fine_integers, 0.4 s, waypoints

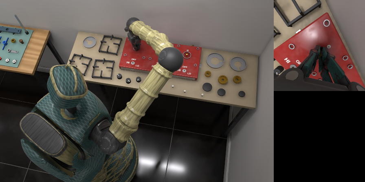R 663 116 900, -1 1 -100, 93 -37 -1, 9. Base. Camera -60 -636 2482, 27 31 -91, 63 -77 -8
66263,11590,89977,-25916,-17580,30,854,0,0,0

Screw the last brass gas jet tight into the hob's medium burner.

66337,11508,89964,-31084,-4661,33,816,1,0,-6
